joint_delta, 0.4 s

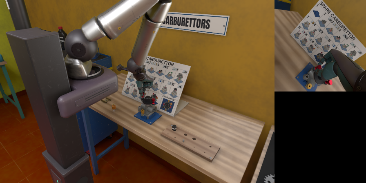R joints 45 58 29 136 -5 -36 -45, 390 -14 142, 0 0 -100, 97 25 0, 4, tips 15 33 124, 16 58 125, 7 45 63, -10 43 56, -22 41 51. Torso joints 912. Base. Camera -316 -592 657, 66 58 -48, 65 -76 -2

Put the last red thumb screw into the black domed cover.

R496520492491493490497496t501509498i501491497m500500500r500500500l501499500
